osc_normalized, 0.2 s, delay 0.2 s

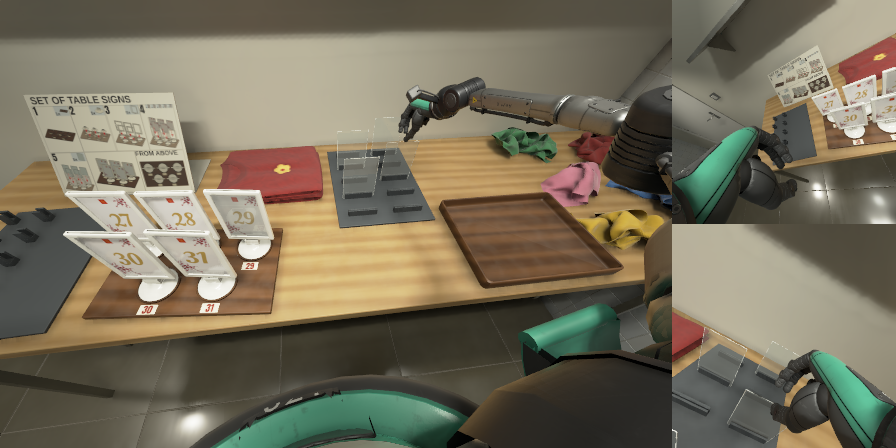R 677 -423 187, 23 14 -96, 96 -20 20, 21, tips 15 28 125, 24 65 126, 7 65 126, -10 40 66, -21 40 59. L 243 472 452, -2 0 -100, -98 -21 2, 22, tips 15 -28 124, 24 -65 125, 6 -65 125, -10 -40 66, -21 -39 60. Base. Head -17 48. Camera 88 -23 561, 62 -19 -76, -29 -96 1

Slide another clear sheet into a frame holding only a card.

[0.001, 0.001, -0.087, 0.002, 0.007, 0.000, 0.59, 0.004, 0.013, 0.005, 0.000, -0.012, 0.000, 0.000, -0.009, 0.000, 0.000, 0.000, 0.000, 0.000, 0.000, 0.000, 0.000, 0.000, 0.000, 0.000, 0.000, 0.000, 0.54, 0.000, 0.000, 0.000, 0.000, 0.000, 0.000, 0.000, 0.000, 0.000, 0.000, 0.000, 0.000, 0.000, 0.000, 0.000, 0.000, 0.000, 0.000, 0.000, 0.000]
